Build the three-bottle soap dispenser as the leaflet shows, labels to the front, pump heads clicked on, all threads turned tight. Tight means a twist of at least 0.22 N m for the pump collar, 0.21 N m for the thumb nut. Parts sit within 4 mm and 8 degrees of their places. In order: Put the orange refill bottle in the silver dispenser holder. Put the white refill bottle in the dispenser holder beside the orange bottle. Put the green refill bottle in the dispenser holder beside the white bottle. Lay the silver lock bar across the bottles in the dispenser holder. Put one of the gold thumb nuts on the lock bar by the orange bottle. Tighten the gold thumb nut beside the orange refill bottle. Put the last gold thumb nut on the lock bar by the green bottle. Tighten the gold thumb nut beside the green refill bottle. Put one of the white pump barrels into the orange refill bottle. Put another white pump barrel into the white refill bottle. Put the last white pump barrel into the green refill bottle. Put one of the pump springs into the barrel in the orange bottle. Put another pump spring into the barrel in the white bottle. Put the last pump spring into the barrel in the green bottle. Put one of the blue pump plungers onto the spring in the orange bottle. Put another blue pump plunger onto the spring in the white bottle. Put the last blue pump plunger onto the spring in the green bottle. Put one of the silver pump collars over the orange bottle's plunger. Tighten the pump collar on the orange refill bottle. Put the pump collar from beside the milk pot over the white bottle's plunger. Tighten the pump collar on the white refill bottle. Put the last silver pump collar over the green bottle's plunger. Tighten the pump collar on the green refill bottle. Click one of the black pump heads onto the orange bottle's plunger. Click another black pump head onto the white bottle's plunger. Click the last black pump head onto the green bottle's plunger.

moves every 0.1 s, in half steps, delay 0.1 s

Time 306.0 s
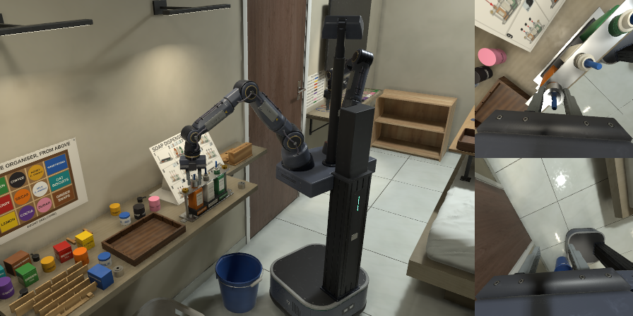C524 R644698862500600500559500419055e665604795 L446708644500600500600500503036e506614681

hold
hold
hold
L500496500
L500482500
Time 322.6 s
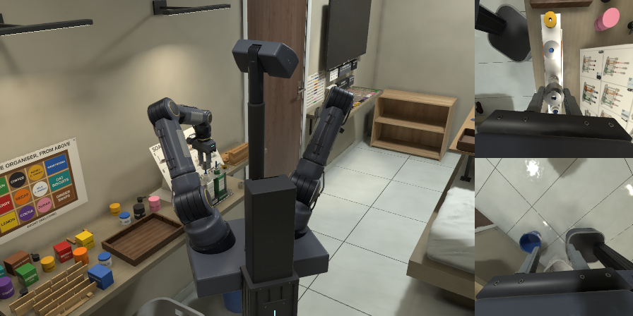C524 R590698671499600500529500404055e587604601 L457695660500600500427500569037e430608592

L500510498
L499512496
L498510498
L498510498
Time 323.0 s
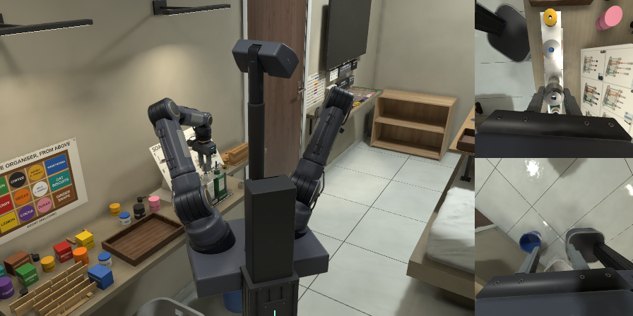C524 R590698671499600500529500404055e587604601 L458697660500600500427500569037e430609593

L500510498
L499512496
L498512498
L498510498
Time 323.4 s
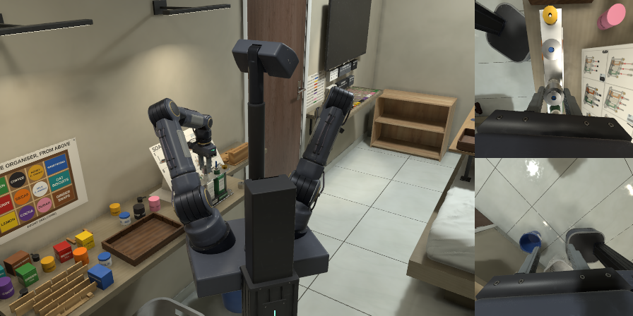C524 R590698671499600500529500404055e587604601 L458700660500600500427500569037e430609594

L498510498
L498512498
L498512498
L498510498
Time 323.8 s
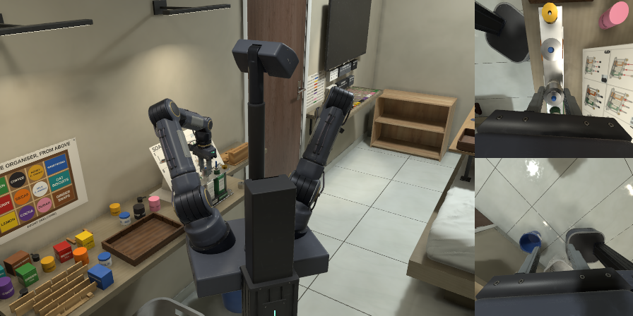C524 R590698671499600500529500404055e587604601 L458702660500600500428500569037e430610595

L498508498e494506507
L498508498e494506507
L498508498e497506505
hold
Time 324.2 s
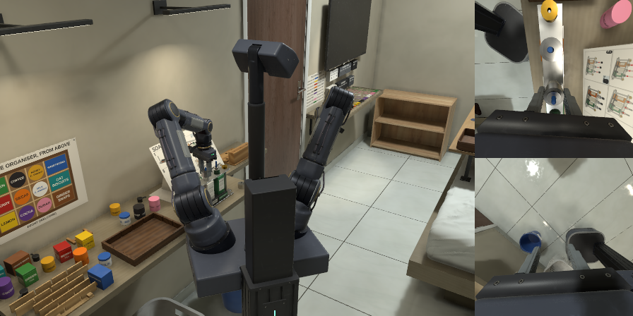C524 R590698671499600500529500404055e587604601 L457704660500600500427500569037e429611596

L498498498
hold
hold
hold
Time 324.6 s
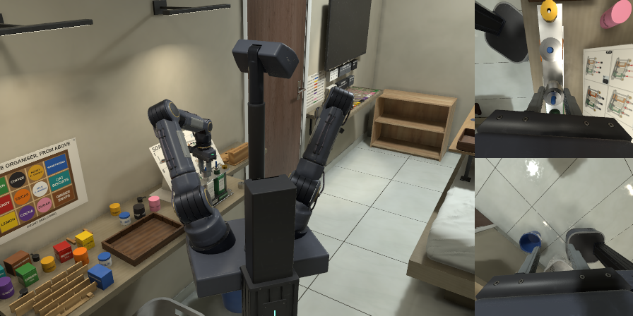C524 R590698671499600500529500404055e587604601 L457704661500600500427500569037e429611596

hold
hold
hold
hold
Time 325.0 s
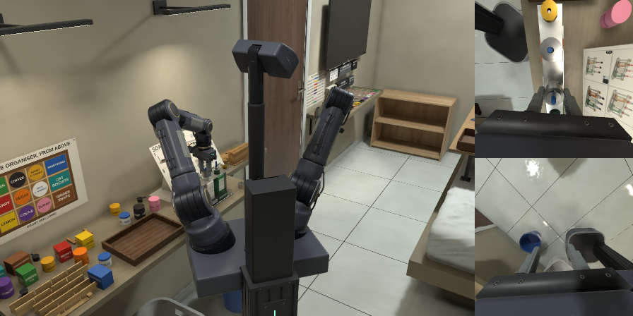C524 R590698671499600500529500404055e587604601 L457704660500600500427500569037e429611596

hold
L501496496
L501494496
L501492496
L500496498
L500500498
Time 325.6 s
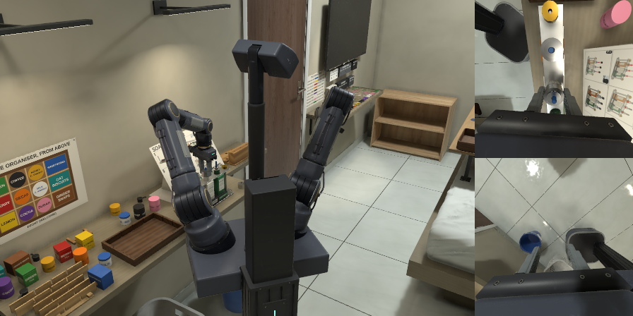C524 R590698671499600500529500404055e587604601 L458704660500600500427500569037e429611595

L498504498
L498506498
L499508496
L499510496
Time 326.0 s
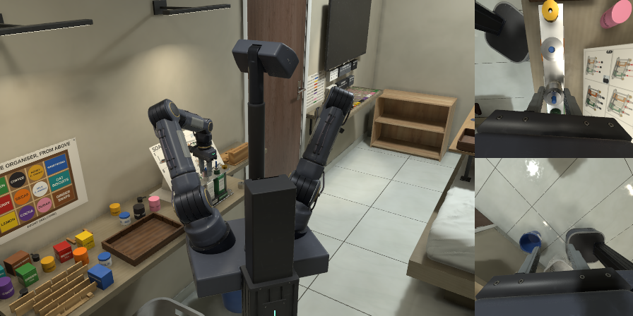C524 R590698671499600500529500404055e587604601 L458704660500600500427500569037e430611595

L498498498
hold
hold
hold
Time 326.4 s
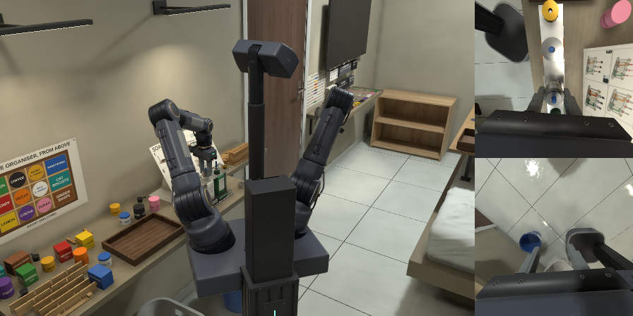C524 R590698671499600500529500404055e587604601 L458704660500600500428500569037e430611595

hold
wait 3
L499496496
L499494496
L499494496
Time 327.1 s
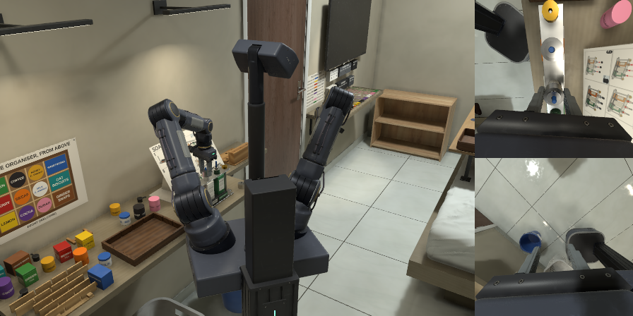C524 R590698671499600500529500404055e587604601 L458704660500600500427500569037e430611595

hold
L497502497
L497506497
L499510496
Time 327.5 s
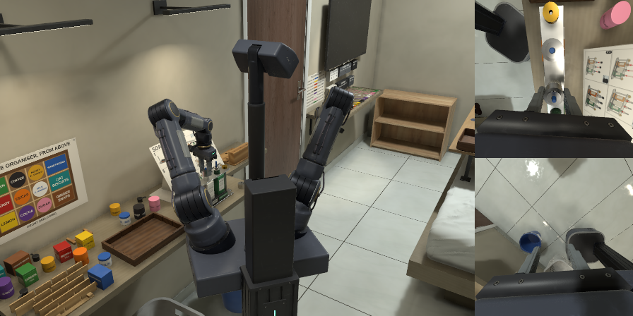C524 R590698671499600500529500404055e587604601 L458703660500600500428500569037e430610595

L501510496
L499512496
L498498498
L499498496
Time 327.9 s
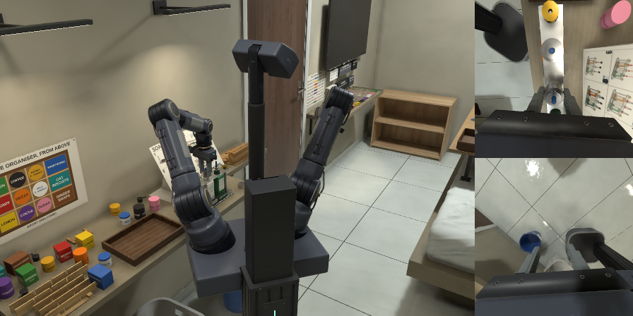C524 R590698671499600500529500404055e587604601 L458704660500600501427499569037e430610595

hold
hold
hold
hold
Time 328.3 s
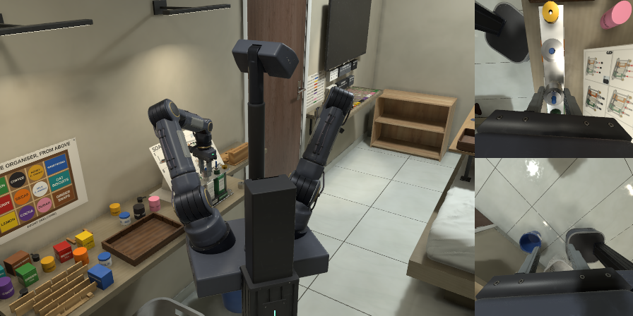C524 R590698671499600500529500404055e587604601 L458704660500600500428500569037e430610595

hold
L498496498
L500492498
L500492500502500498500
L502498502
L500504500
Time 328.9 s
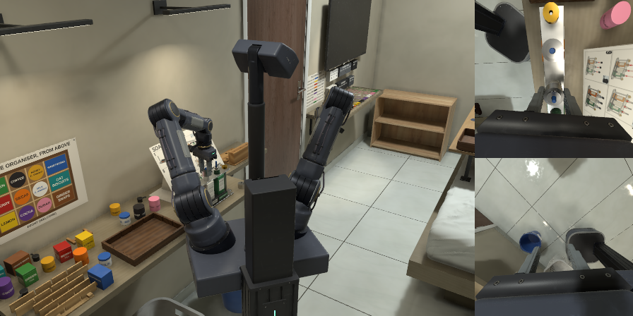C524 R590698671499600500529500404055e587604601 L458703660500600501428500569037e430610594

L500508498
L498508498
L498510498
L498512498
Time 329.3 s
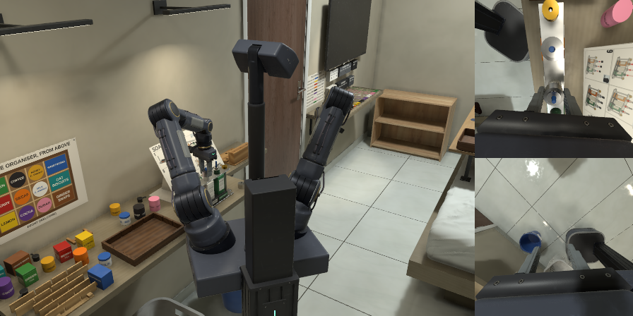C524 R590698671499600500529500404055e587604601 L458704660501600501427500569037e430610595

L498498498
hold
hold
L499500496
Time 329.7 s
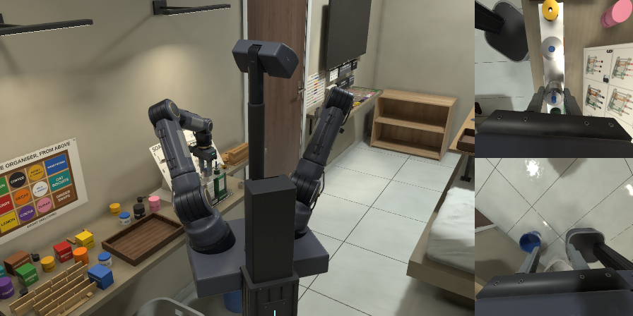C524 R590698671499600500529500404055e587604601 L458704661501600501428500569037e430610595

hold
hold
L499498496
L499494496
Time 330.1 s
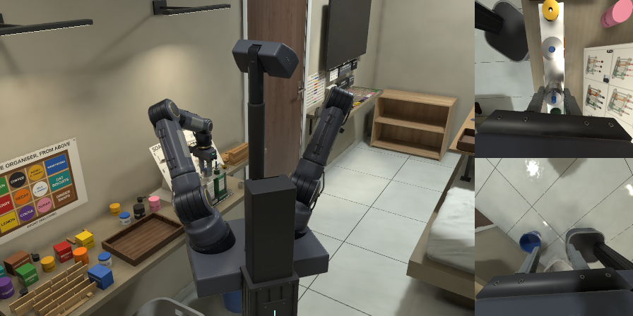C524 R590698671499600500529500404055e587604601 L458704660501600501428500569037e430610595

L497492497
L495494497498500500500
L495500497
L497506497
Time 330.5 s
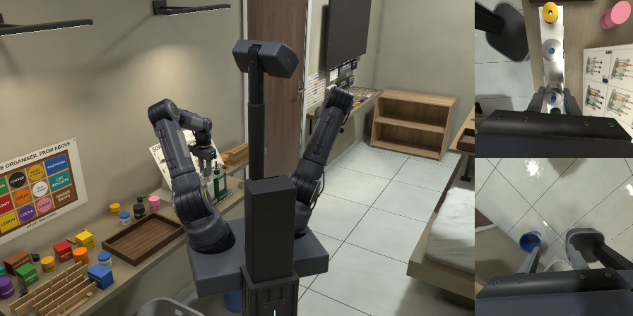C524 R590698671499600500529500404055e587604601 L457703660501600500427501569037e430610594

L498508498
L499510496
L499510496
L498498498
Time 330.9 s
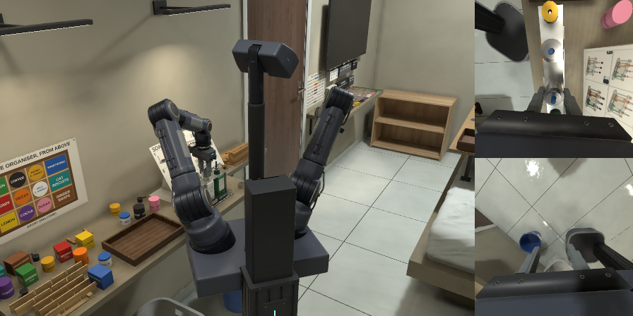C524 R590698671499600500529500404055e587604601 L457704660501600500427500569037e429610595

hold
hold
L499500496
hold
